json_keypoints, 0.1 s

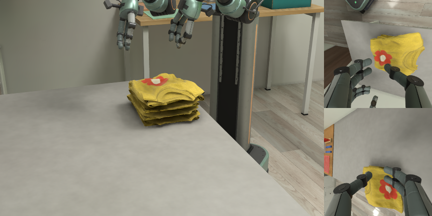R 744 -68 1013, 53 18 -83, -54 -68 -49, 25, tips 0 -22 146, 12 21 147, -12 21 146. L 644 63 1012, 9 -37 -93, 69 70 -21, 27, tips 0 23 145, 12 -22 146, -12 -21 147. Base. Camera 1941 689 1379, -82 -43 -39, -46 89 -1
{"right": {"points": [680.5, -89.7, 1112.1, 756.2, -52.7, 1023.7, 731.9, -83.6, 1001.5], "thumb": [0.0, -21.6, 145.8], "index": [11.5, 20.8, 146.6], "middle": [-11.5, 20.6, 146.5]}, "left": {"points": [632.9, 107.2, 1123.3, 659.7, 79.5, 1007.3, 627.5, 46.8, 1017.1], "thumb": [0.0, 22.6, 145.2], "index": [11.5, -21.6, 146.2], "middle": [-11.5, -21.3, 146.5]}, "base": [0.0, 0.0, 0.000]}

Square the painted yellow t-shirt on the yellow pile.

{"right": {"points": [680.4, -89.6, 1112.0, 756.2, -52.4, 1023.7, 731.7, -83.6, 1001.3], "thumb": [0.0, -21.9, 145.8], "index": [11.5, 21.1, 147.0], "middle": [-11.5, 20.5, 147.1]}, "left": {"points": [630.2, 123.6, 1114.3, 664.2, 99.9, 996.4, 621.9, 47.7, 1015.3], "thumb": [0.0, 34.2, 145.1], "index": [11.5, -33.4, 146.2], "middle": [-11.5, -33.0, 146.5]}, "base": [-0.1, 0.0, 0.000]}
